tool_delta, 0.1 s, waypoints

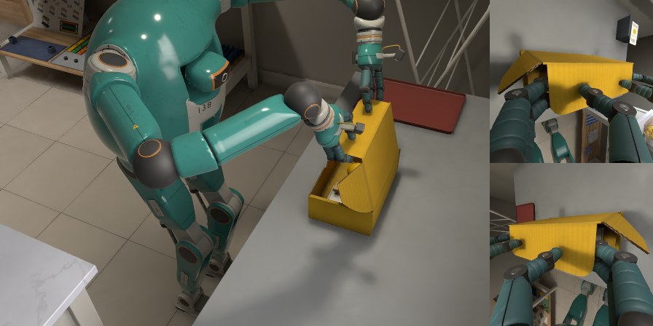R 169 802 909, 46 81 35, -32 52 -79, 24, tips 0 -22 145, 12 21 147, -12 17 146. L 241 800 1044, -2 82 -58, -44 -52 -73, 23, tips 0 19 145, 12 -23 148, -12 -19 146. Base. Camera 1835, -6 68 73, 100 8 0

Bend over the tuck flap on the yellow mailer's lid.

R510487487504498517507t500495500i500502499m500504500 L510513486495498483507t500505500i500498499m500496500 B500500500
